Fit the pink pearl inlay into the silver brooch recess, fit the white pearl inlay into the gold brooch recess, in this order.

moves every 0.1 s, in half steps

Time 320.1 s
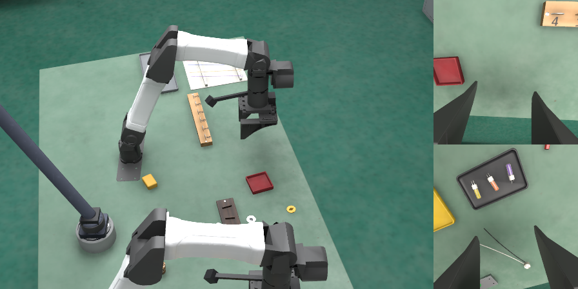C544 R503787412497600501500499600075 L502788560498600499500501600075

L500500500500500500460
L498500496500502500460
L498500490500508500460
L495500485500514500473
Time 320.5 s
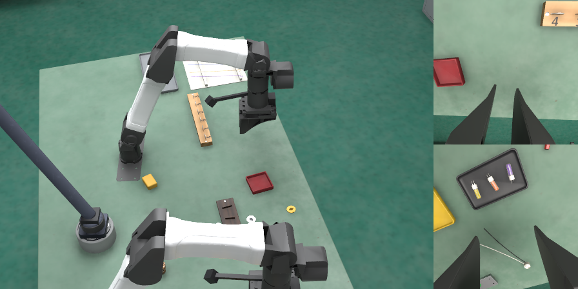C544 R503787412497600501500499600075 L502788559498600499503501600018

L494498474499522498500
L494496463501528497500
L493496452501536497500
L493498444501542497500
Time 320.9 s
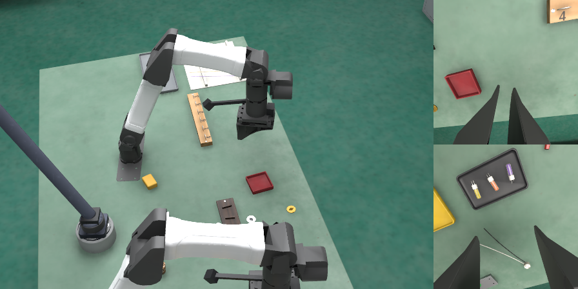C544 R503787412497600501500499600075 L501788551498600500523500597018

L491500435501548497500
L489504430499552498500
L486506425500558500500
L486506420502562499500
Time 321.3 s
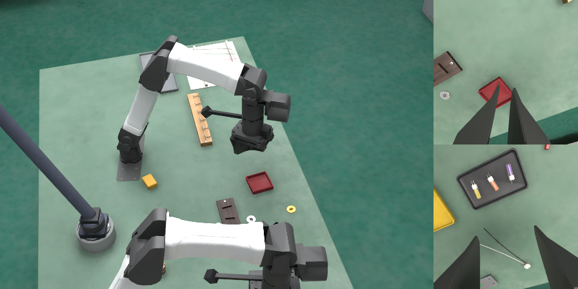C544 R503787412497600501500499600075 L499789537499600500556500583018

L490506414501564497500
L492510409499568498500
L489512408499568498500
L487512409500570500500
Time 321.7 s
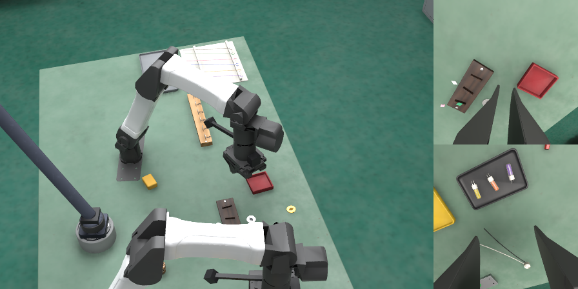C544 R503787412497600501500499600075 L497791522500600500584500554018

L486512409500570500500
L487514411500568500500
L482514416500566500500
L483512417498566501500
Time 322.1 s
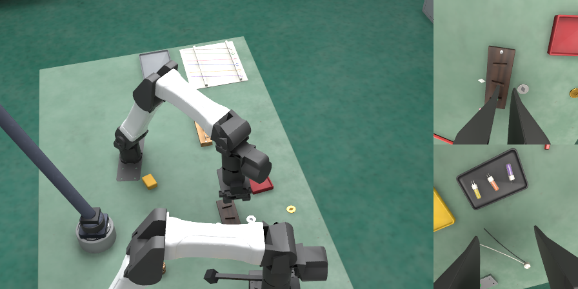C544 R503787412497600501500499600075 L493793503500600500600500505018

L485510421498564501500
L486508425498560501500
L486510429500554500500
L487512435501550502500
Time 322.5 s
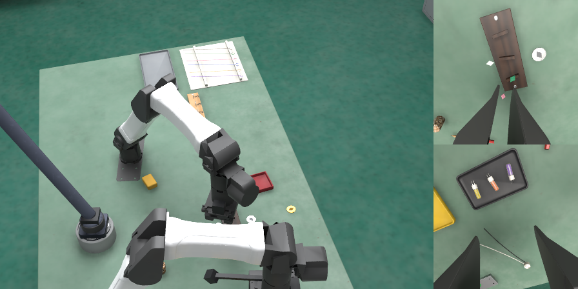C544 R503787412497600501500499600075 L492794490500600499595500470018

L487512444501546502500
L488508452501540502500
L490508460498534501500
L493508470498526501500
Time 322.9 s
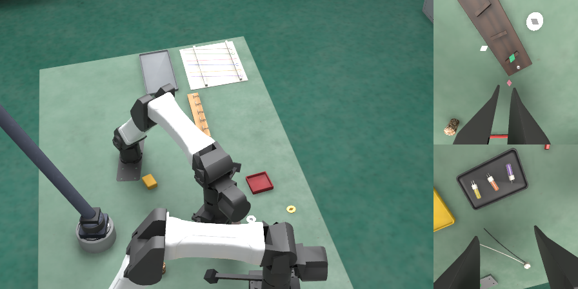C544 R503787412497600501500499600075 L489796480499600499583500444018

L493508481501516502500
L496508486501510502500
L498508490
L497506495500502500500
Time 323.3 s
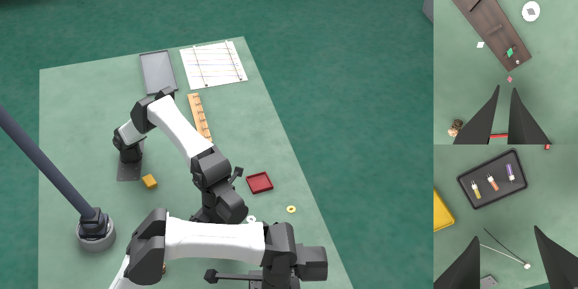C544 R503787412497600501500499600075 L489797478499600499579500439018

hold
hold
hold
L498510490500506500500
L497516484500510500500
